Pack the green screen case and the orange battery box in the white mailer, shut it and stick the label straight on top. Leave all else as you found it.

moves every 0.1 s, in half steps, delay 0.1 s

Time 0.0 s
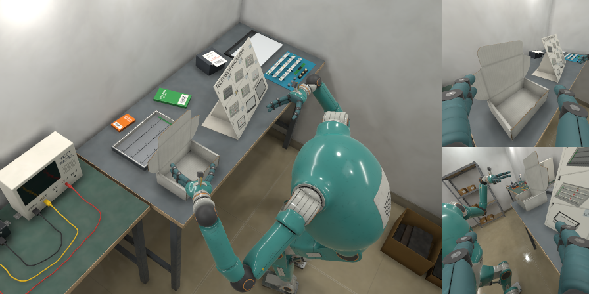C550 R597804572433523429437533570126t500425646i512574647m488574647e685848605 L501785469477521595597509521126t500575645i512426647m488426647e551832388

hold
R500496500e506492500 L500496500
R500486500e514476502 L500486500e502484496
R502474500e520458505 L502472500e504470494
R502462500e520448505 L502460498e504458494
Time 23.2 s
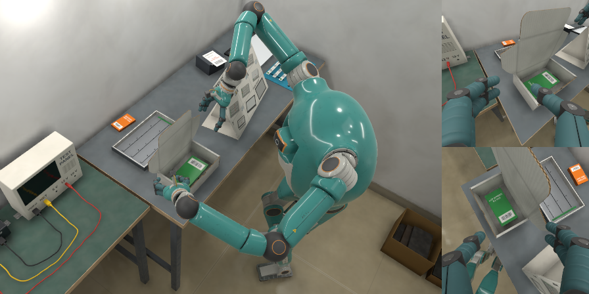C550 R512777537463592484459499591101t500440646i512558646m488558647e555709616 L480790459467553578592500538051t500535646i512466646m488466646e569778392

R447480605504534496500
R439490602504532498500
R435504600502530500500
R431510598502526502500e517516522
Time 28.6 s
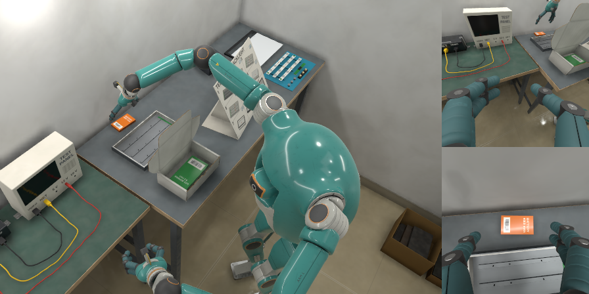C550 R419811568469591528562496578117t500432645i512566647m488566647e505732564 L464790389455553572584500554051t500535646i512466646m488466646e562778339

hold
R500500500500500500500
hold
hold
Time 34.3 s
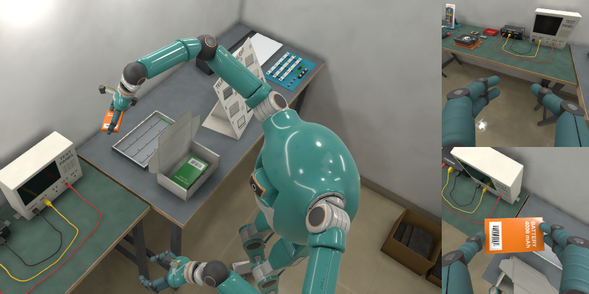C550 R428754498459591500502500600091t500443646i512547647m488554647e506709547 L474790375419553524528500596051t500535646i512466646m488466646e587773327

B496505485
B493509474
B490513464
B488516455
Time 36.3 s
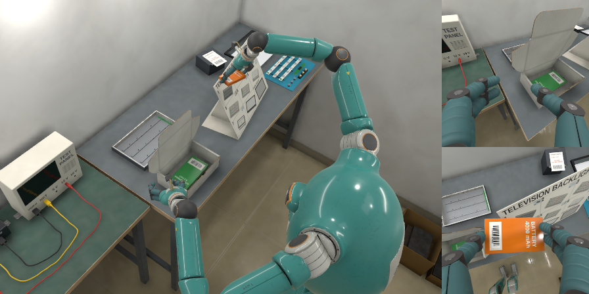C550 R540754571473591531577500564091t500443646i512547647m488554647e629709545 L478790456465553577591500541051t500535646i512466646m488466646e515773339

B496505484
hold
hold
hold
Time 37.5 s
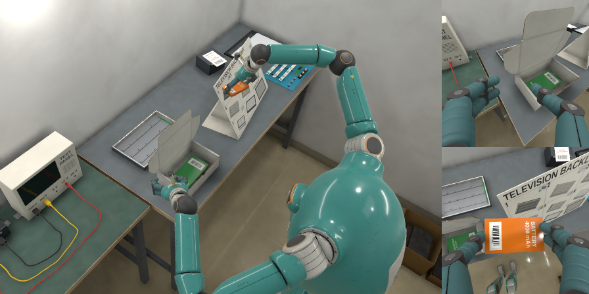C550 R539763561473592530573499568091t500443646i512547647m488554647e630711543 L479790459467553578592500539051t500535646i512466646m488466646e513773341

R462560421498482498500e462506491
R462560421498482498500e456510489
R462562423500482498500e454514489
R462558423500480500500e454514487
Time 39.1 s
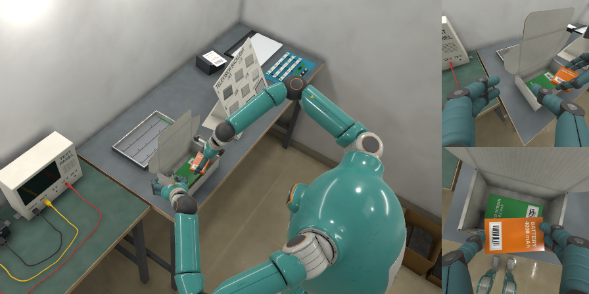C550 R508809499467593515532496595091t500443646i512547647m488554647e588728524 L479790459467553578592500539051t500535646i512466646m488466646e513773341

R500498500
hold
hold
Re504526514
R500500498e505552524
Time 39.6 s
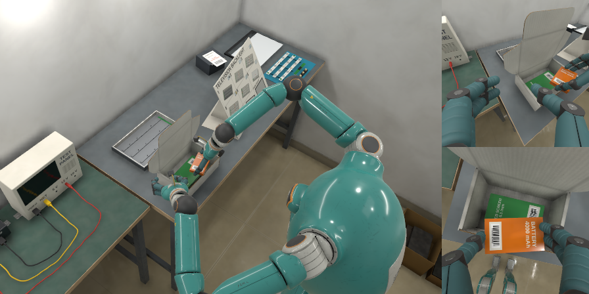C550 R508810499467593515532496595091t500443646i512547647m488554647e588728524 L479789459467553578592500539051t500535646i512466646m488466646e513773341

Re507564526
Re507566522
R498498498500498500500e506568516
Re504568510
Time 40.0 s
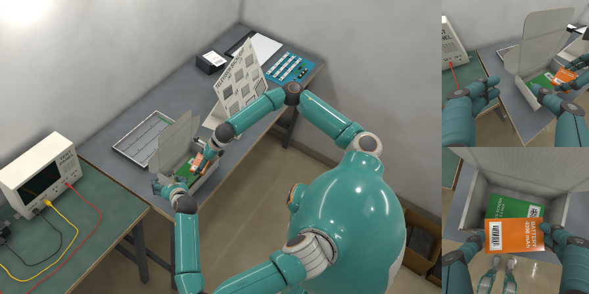C550 R508810500467593515532496595091t500443646i512547647m488554647e589741529 L479789459467553578592500539051t500535646i512466646m488466646e513773341

Re504568506
R500500498e504570502
R498500498500500502500e502570496
R498498498e502568490
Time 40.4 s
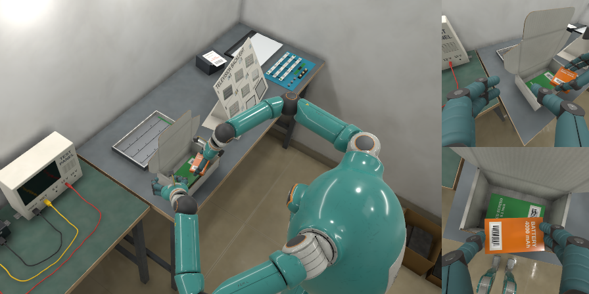C550 R508810500467593515531496595091t500443646i512547647m488554647e590756530 L479790459467553578592500539051t500535646i512466646m488466646e513773341

R500498498e500568484
R500498498e499568478
Re499566474
R498498498e497562470
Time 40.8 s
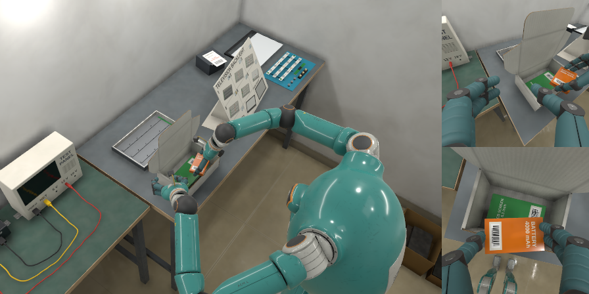C550 R508809499467593515531496595091t500443646i512547647m488554647e590771527 L479790459467553578592500539051t500535646i512466646m488466646e513773341

Re497560464
Re499544470
hold
hold
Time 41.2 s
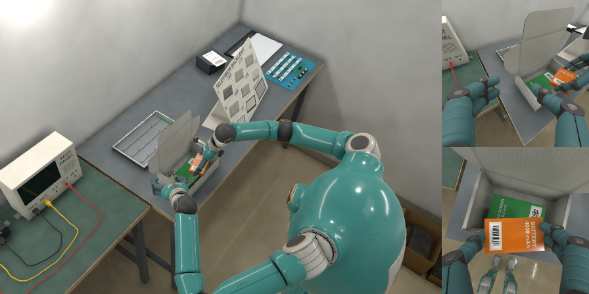C550 R508809499467593515531496595091t500443646i512547647m488554647e590783521 L479789459467553578592500539051t500535646i512466646m488466646e513773341

hold
hold
R492504504
R482510510500502500500
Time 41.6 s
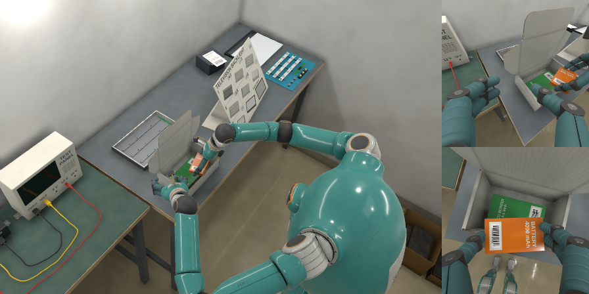C550 R508810499467593515531496595091t500443646i512547647m488554647e590783520 L479790459467553578592500539051t500535646i512466646m488466646e513773341

R468520515
R459530519500502500500
R466538517
R476544511
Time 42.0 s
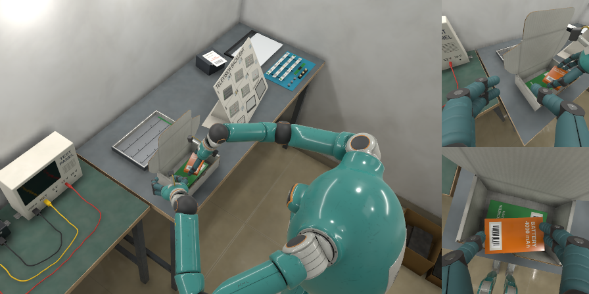C550 R502814503468593515533496594091t500443646i512547647m488554647e588782518 L479790459467553578592500539051t500535646i512466646m488466646e513773341

R488548506
R494548504
R496540502
R498532500
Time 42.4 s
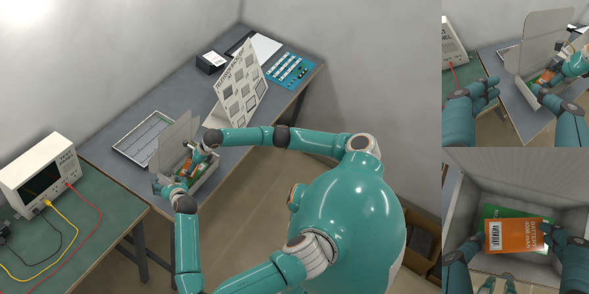C550 R498824505468593515533496594091t500443646i512547647m488554647e587785515 L479790459467553578592500539051t500535646i512466646m488466646e513773341

R500524500
R500518500t500510500i500495499m500489500
R500510500t500503500i500498500m500496500
Rt500499500i500501500m500501500
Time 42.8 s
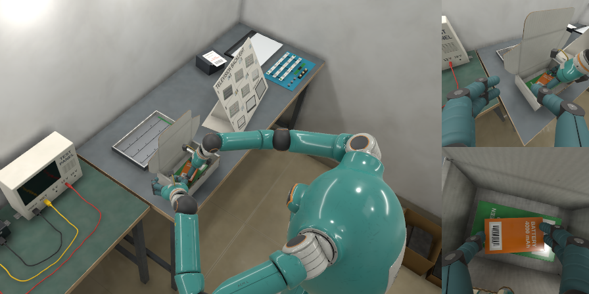C550 R498830505467593515533496594091t500443646i512547647m488554647e588788514 L479789459467553578592500539051t500535646i512466646m488466646e513773341

Rt500498500i500503500m500502500
Rt500497500i500504500m500503500
Rt500496500i500505500m500504500
Rt500491500i500515500m500511500
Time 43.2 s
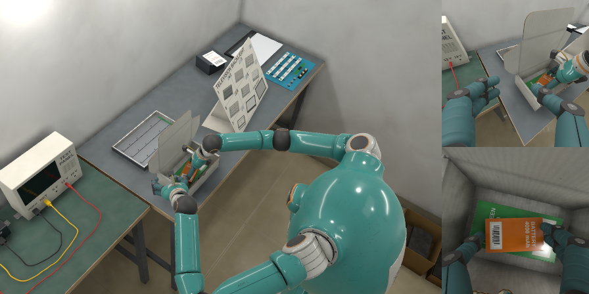C550 R498830505467593515533496594096t500440646i512549647m488557647e588788514 L479789459467553578592500539051t500535646i512466646m488466646e513773341

Rt500494500i500514500m500508500
Rt500497500m500505500
hold
hold
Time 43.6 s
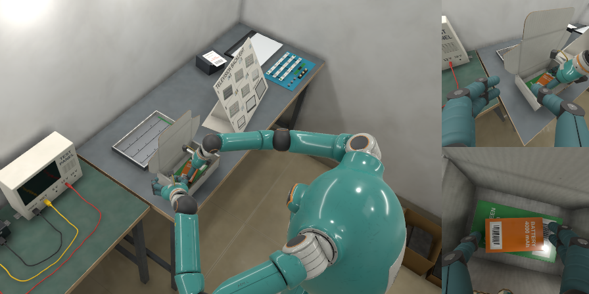C550 R498830505467593515533496594114t500433646i512563647m488565647e588788514 L479790459467553578592500539051t500535646i512466646m488466646e513773341

hold
Ri500501500
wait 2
R500486500 L492502506498504498500t500497500i500502500m500502500
R502472500 L480502513498508498500t500490498i500507499m500507499
R504456498 L467506525498514498500t500496500i500503500m500503500
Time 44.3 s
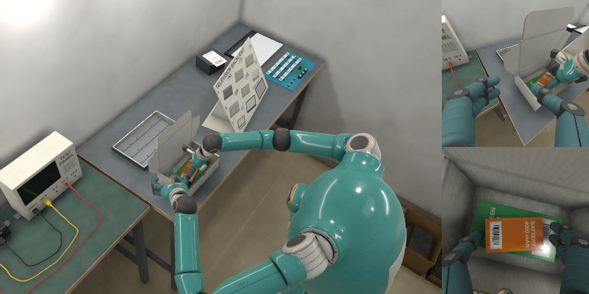C550 R498829505467593515533496594115t500433646i512565647m488565647e588788514 L478790459468554578593500538051t500534646i512466646m488466646e512773341

R510446496t500505500i500497500m500496500e498478516 L459510531500518500500t500501500i500501500m500501500
R526434491i500496500m500495500e505480524 L463510525502516500500
R544432491500498504500t500509500i500492500m500492500e519492533 L476508515504512502500
R549436527500488516500t500510500i500489500m500488500e550504559 L490504508
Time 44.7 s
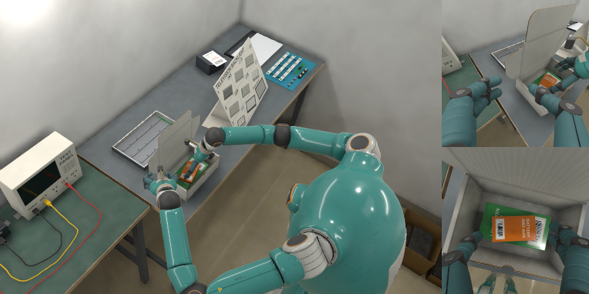C550 R501818504467593515533496594109t500437646i512563647m488562647e588784518 L471792465477554581596499527045t500531645i512470646m488470646e510773348

R548446569499476526500i500489500m500488500
R547456597499470534500t500506500i500489500m500488500
R545462605499468538500t500505500i500489500m500488500
R543466603499468540500t500505500i500489500m500488500
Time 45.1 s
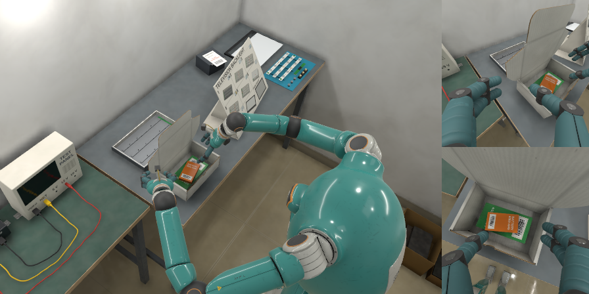C550 R513804518446583508516501599085t500447646i512549647m488548647e612788537 L469792466479553582597500525046t500533645i512469646m488469646e510774349

R543466599499472542500t500507500i500489500m500488500
R539468593499474540500t500508500i500488500m500489500
R534468583499478538500t500509500i500494500m500495500
R522474561501484530500t500509500i500495500m500495500
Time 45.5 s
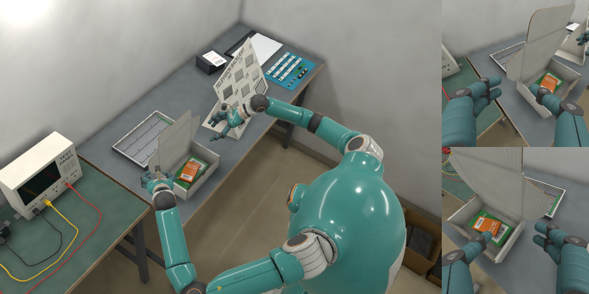C550 R521796539423563494494502600064t500455646i512536647m488535647e636791544 L469792466479553582597500525046t500533645i512469646m488469646e510774349

R513482536501490520500t500510500i500496500
R504490516500496510500t500501499 L498500500
Rt500505499i500493499m500494499
Rt500501500i500499500m500499500
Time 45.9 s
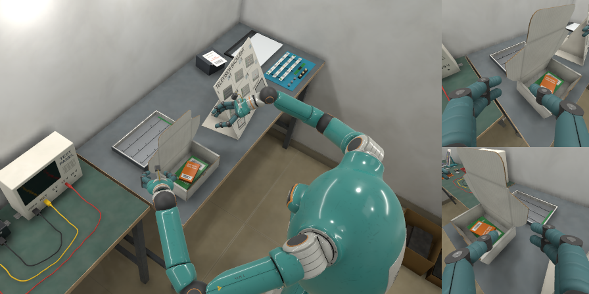C550 R524792545416553489487500599052t500463646i512533647m488532647e640792545 L469792466479553582597500525046t500533645i512469646m488469646e510774349

R500502498500500500500t500506499i500497499m500497499
Rt500503500i500502500m500502500
Rm500502500
R498500500t500502500i500501500m500501500 L500502502
R490496500500496500500t500503500i500497500m500497500 L496506506500504500500t500496500i500503500m500503500
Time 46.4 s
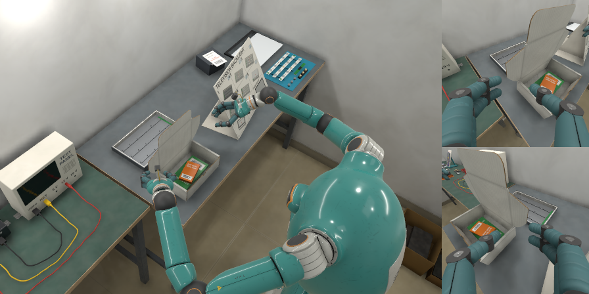C550 R524792545416553489487500599046t500467645i512530646m488530646e640793545 L469792466479553582597500525046t500533645i512469646m488469646e510774349

R480490499500492502500i500497500m500497500 L488514512500508500500t500497500
R460478501500486502500t500504500i500496500m500497500 L475526521502514500500t500495499i500504499m500504499
R442470500500482504500t500514497i500490498m500490498 L465536531504520500500t500486496i500511498m500511498
R434470504500480504500t500502500i500499500m500500501 L463538541504520500500t500499500i500501500m500501500
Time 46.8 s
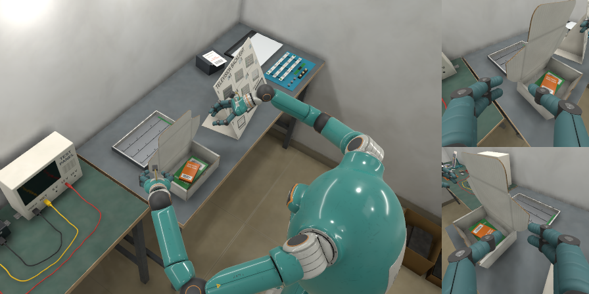C550 R519790545416552484482500598041t500470645i512528646m488528646e635791545 L467795468484552584598500519040t500529645i512472646m488472646e509776353

R436482506500482502500t500510497i500492498m500492498 L467534547504518502500t500490498i500508499m500508499
R450502511500490502500t500497502i500502501m500502501 L483520550502512502500t500504502i500498501m500498501
R466526511 L499506546
R482540506 L505498532i500497501m500497501
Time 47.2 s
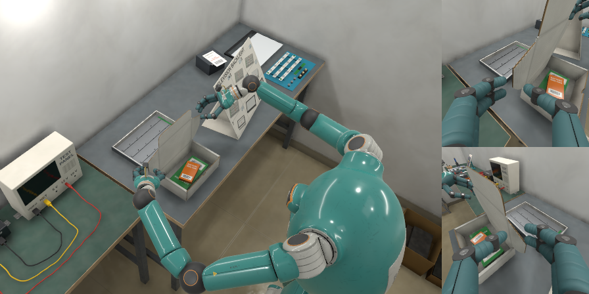C550 R505787547418550474470500595028t500477644i512523646m488523646e619786542 L461802480495550586600500506027t500522644i512478646m488478646e508782370

R494546500 L506500518
R498550498500500500500t500499500 L504500510
R498548498t500504500i500496500m500496500 L506500508t500497500i500503500m500503500
R498538498t500505500m500495500 L504500506t500496500i500504500m500504500
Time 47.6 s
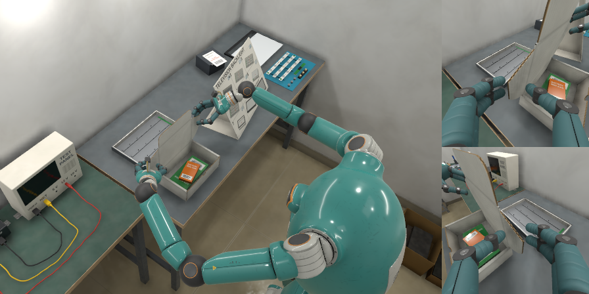C550 R503796547418550474470500595033t500474646i512525646m488525646e619790540 L462802483495550586600500506033t500526645i512476646m488476646e508782372

R500528498t500505500i500495500 L502500504t500496500
R500514498t500505500i500495500m500495500 L502500502t500496500i500504500m500504500
R502504500500502500500t500505500i500495500m500495500 L502500500500498500500t500496500i500504500m500504500
R502500498500504500500t500505500i500495500m500495500 L502500498500496500500t500496500i500504500m500504500
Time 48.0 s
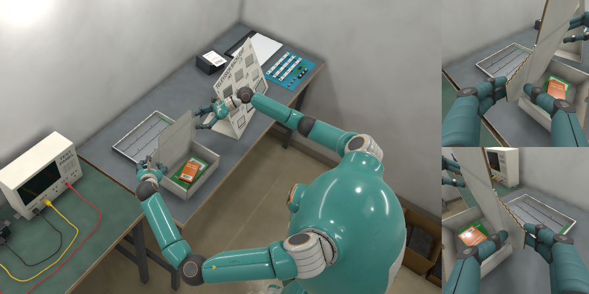C550 R503802547417550474470500595022t500481646i512519646m488519646e620793539 L462802484495550586600500506024t500521645i512480646m488480646e508782373

R504500496500506500500t500505500i500495500m500495500 L504500496500494500500t500496500i500504500m500504500
R508500492500510500500t500505500i500495500m500495500 L510502494500490500500t500496500i500504500m500504500
R512500490500514500500t500505500i500495500m500495500e526506507 L514502492500486500500t500496500i500504500m500504500e499492472
R512500486500518500500t500505500i500495500m500500499 L516500492500482500500t500496500i500504500m500499500
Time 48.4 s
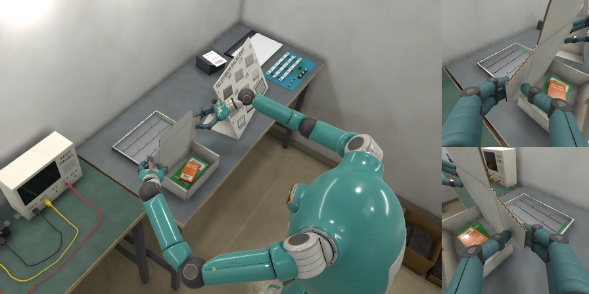C550 R504802546416550478474500597012t500486646i512515646m488515647e622794539 L463802484491550586599500511016t500517645i512484646m488483646e508782370

R512500482500522500500t500500499i500495500 L520500495500478500500t500496500i500504500
R511500478500526500500t500499499i500495500m500500499 L524502497500474500500t500496500i500504500
R511498476500530500500i500495500 L526502499500470500500t500496501i500504501
R507498474500532500500i500495500m500499500 L526502503500468498500t500496500i500504500
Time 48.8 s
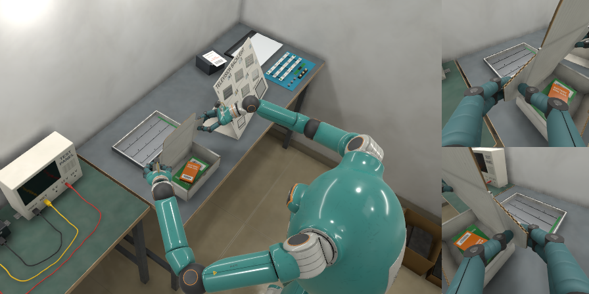C550 R507802543414550492490500600009t500488645i512509647m488517647e627797539 L467802482477550583596501527010t500512645i512488646m488481647e508780364

R505498472500532500500t500510496i500493497m500491497 L526500507500466498500t500502500i500505500m500501499
R501500472500534500500t500521490i500486492m500482493 L526500511500466500500i500506500m500502499
R497498472500534502500t500528484i500480488m500475488 L526498513500466500500t500490495i500508496m500512496
R493496474500532502500t500523487m500476489 L524498515500466500500t500477489i500516492m500519494
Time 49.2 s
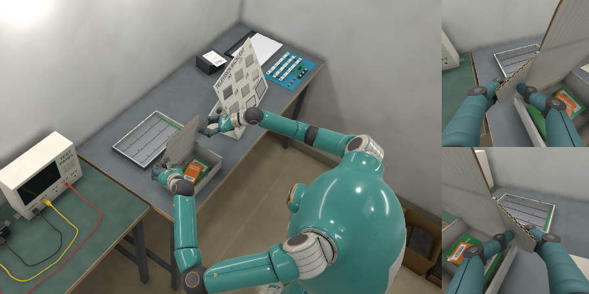C550 R508802538415550513514499599002t500491643i512505646m488516647e626803534 L472802483458550575587500549009t500511645i512491647m488479647e511787367

R491496474498530500500i500479488m500477489e463518465 L519498519500468500500t500470483i500521488m500524491
R489498474498528500500m500478490e461512467 L517500520500472500500t500476486i500521488m500523490
R487498472500522500500i500477487 L519498523502478500500t500480487i500524486
R485498474500516500500i500476486m500481491 L519498525502484500500t500482489i500526485
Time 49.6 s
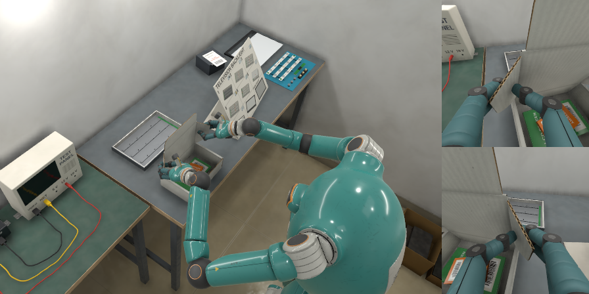C550 R507802534419550532537500593000t500495642i512506646m488512645e620808526 L475802485441550563574500568000t500501642i512491647m488483646e514794376

R483500476500508500500m500483493 L517500526500490500500i500528484
R483500476500502500500i500473485m500486494 L515500526i500529484m500519492
R483498478 L515500524
Ri500470483 Li500532482m500515494
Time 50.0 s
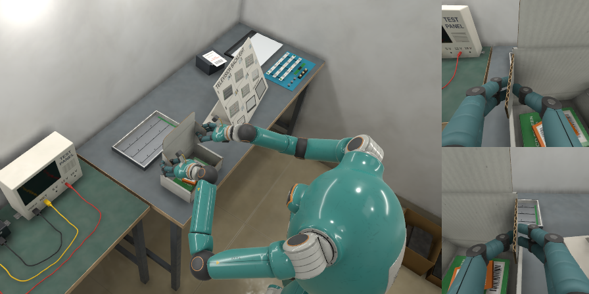C550 R505802532423550540546500589000t500495643i512510646m488509644e615809522 L477802488435550557566501575000t500502642i512488647m488487644e515796383

R489500480
Lt500479486i500528487m500516493
Rt500521486i500474487m500484492
L514500516
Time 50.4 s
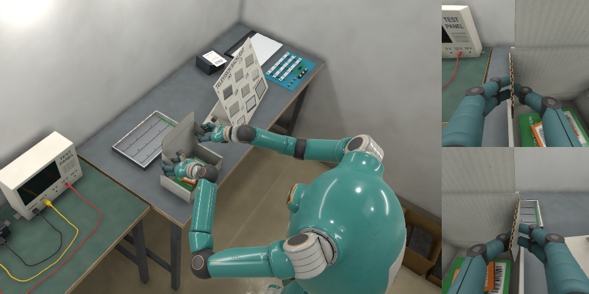C550 R504802532423550541547500588000t500495643i512511647m488509644e614809521 L477802488434550557566501576000t500502643i512487647m488488644e515796384

R491498480 L513498518
R489498478 L515498518
R487498476 L517498518e498494510
L517500518
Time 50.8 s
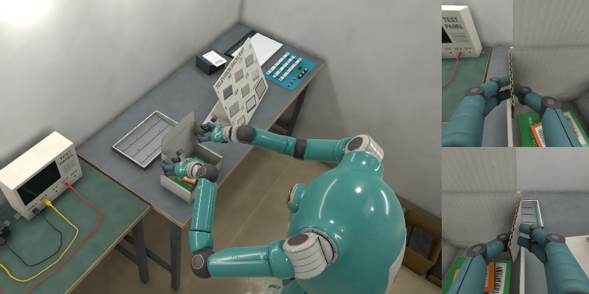C550 R504802531424550541547500588000t500496642i512512647m488509644e613808521 L477802489434550556565501576000t500501642i512486648m488487644e515796385

R489500478 L515500518
hold
hold
hold
